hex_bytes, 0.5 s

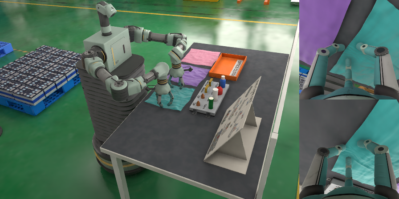R -3 974 1307, -3 100 -6, 47 6 88, 40, tips 0 -18 147, 31 14 146, -28 14 146. L 105 974 1505, 4 100 6, 53 3 -85, 41, tips 0 30 146, 18 -11 147, -29 -19 146. Base. Camera 990, -5 58 81, 100 9 0

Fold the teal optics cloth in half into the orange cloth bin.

8018297F7800800800C0E8008628018008008008008008007E08167FD800800800BCB80080C80D7B482F802800800800800800800
